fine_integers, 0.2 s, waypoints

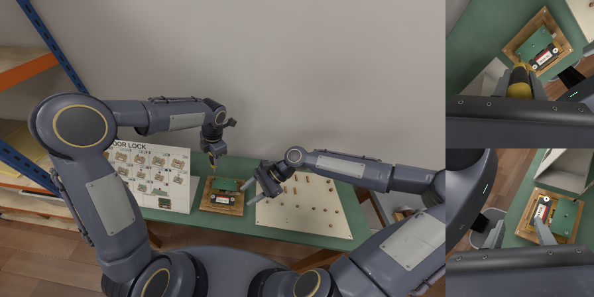R 346 -38 1016, -31 64 -70, 90 44 0, 52. L 448 104 1075, 0 1 -100, -75 -67 0, 30. Base. Camera 50 11 1590, 66 10 -74, 14 -99 0
34591,-3828,101614,-12812,-20504,-5381,5222,44847,10396,107491,-28622,12811,103,3037,0,0,0

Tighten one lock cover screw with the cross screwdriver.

34599,-3828,101629,-12812,-20500,-5376,5222,44847,10431,107029,-24832,19132,95,0,0,1,1
